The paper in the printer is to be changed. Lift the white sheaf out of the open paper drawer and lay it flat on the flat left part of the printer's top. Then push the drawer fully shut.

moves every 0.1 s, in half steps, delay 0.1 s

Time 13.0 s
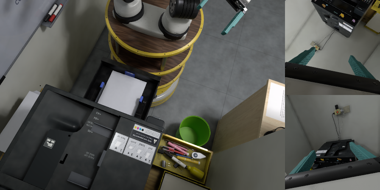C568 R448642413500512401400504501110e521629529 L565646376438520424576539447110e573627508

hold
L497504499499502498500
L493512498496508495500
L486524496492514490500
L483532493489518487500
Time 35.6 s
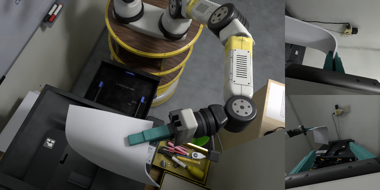C568 R448642413500512401400504501110e521629530 L498633273403507476489402515004e579646374

hold
hold
hold
hold
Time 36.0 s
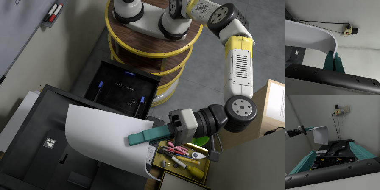C568 R448642413500512401400504501110e521629530 L498633273403507476489402515004e579646374

hold
hold
hold
hold
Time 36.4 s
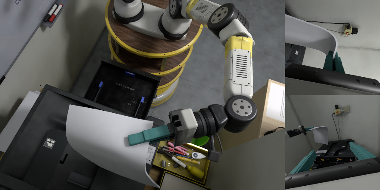C568 R448642413500512401400504501110e521629530 L498633273403507476489402515004e579646374

hold
hold
hold
hold
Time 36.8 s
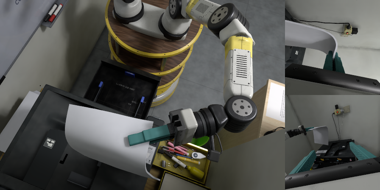C568 R448642413500512401400504501110e521629530 L498633273403507476489402515004e579646374

hold
hold
hold
hold
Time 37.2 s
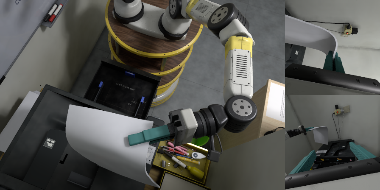C568 R448642413500512401400504501110e521629530 L498633273403507476489402515004e579646374

hold
hold
hold
hold
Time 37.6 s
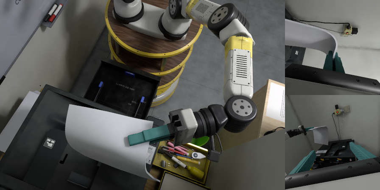C568 R448642413500512401400504501110e521629530 L498633273403507476489402515004e579646374

hold
hold
hold
hold
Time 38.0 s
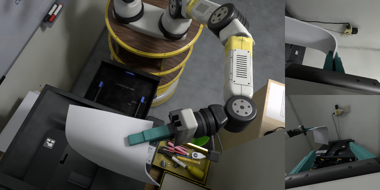C568 R448642413500512401400504501110e521629530 L498633273403507476489402515004e579646374

hold
hold
hold
hold
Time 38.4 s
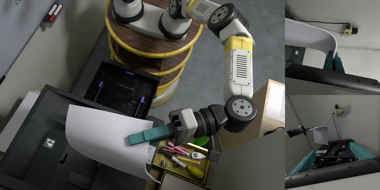C568 R448642413500512401400504501110e521629530 L498633273403507476489402515004e579646374

hold
hold
hold
hold
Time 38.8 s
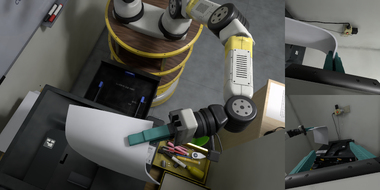C568 R448642413500512401400504501110e521629530 L498633273403507476489402515004e579646374

hold
hold
hold
hold
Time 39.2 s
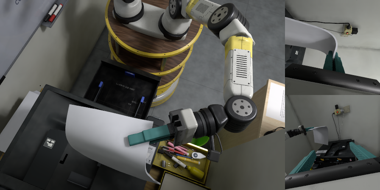C568 R448642413500512401400504501110e521629530 L498633273403507476489402515004e579646374

hold
hold
hold
hold
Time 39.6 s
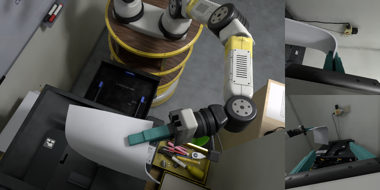C568 R448642413500512401400504501110e521629530 L498633273403507476489402515004e579646374

hold
hold
hold
hold
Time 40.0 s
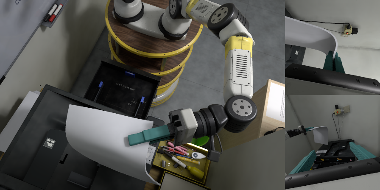C568 R448642413500512401400504501110e521629530 L498633273403507476489402515004e579646374

hold
hold
hold
hold
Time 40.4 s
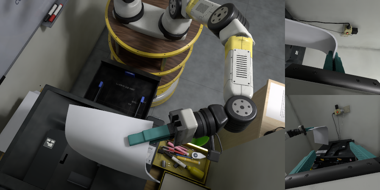C568 R448642413500512401400504501110e521629530 L498633273403507476489402515004e579646374

hold
hold
hold
hold
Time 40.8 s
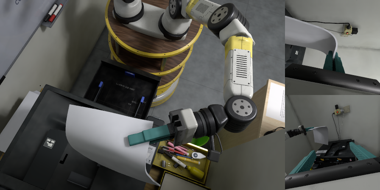C568 R448642413500512401400504501110e521629530 L498633273403507476489402515004e579646374

hold
hold
hold
hold
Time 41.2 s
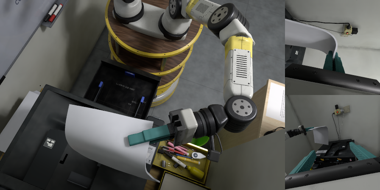C568 R448642413500512401400504501110e521629530 L498633273403507476489402515004e579646374

hold
hold
hold
hold
